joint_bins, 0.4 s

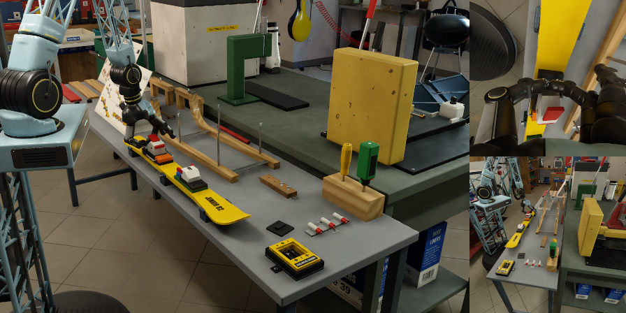R joints -55 27 -7 145 8 -4 8, 354 311 80, 18 11 -98, 81 55 21, 1, tips 0 -13 157, 30 95 176, 0 11 160, -30 98 175. Torso joints 555. Base. Camera 432 -1310 722, 14 91 -40, 99 -16 0

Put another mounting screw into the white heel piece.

127 126 127 128 128 129 128 5 128 125 129 128 128 128 128 137 133 128 128 128 128 128 128 128
